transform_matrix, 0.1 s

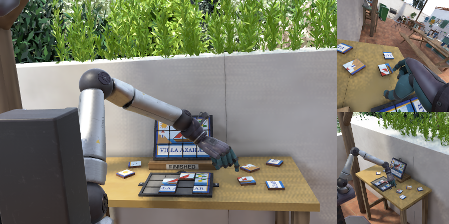R 491 -351 54, 18 -26 -95, -53 -84 13, 43, tips 15 7 124, 15 87 125, 6 43 74, -10 40 66, -21 39 59. Base. Camera -634 -350 500, 96 17 -20, 16 -98 -6
matrix: 0.825 -0.535 0.184 0.491 -0.484 -0.836 -0.261 -0.351 0.293 0.126 -0.948 0.054; gripper: 0.043; thumb: 0.015 0.007 0.124; index: 0.015 0.087 0.125; middle: 0.006 0.043 0.074; ring: -0.010 0.040 0.066; little: -0.021 0.039 0.059
base: 0.000 0.000 0.000

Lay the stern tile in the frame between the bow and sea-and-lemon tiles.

matrix: 0.613 -0.778 0.138 0.488 -0.722 -0.623 -0.299 -0.371 0.319 0.084 -0.944 0.049; middle: 0.006 0.044 0.074; ring: -0.010 0.040 0.065
